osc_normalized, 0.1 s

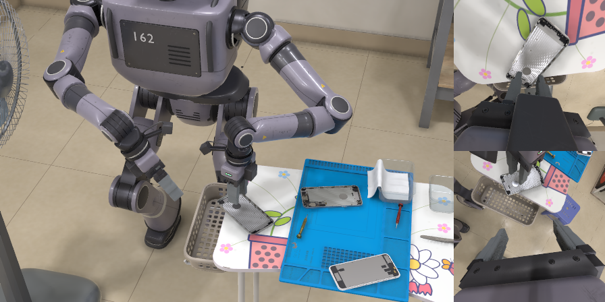R 493 138 145, -11 49 -86, 74 62 27, 94. L 388 280 53, 0 -4 -100, 97 -25 1, 32. Camera 1627 639 1293, -73 -23 -65, -28 96 -2

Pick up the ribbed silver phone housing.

[-0.036, 0.068, -0.040, 0.030, 0.024, -0.093, -1.00, -0.004, 0.090, 0.080, -0.052, 0.013, 0.027, -0.53]
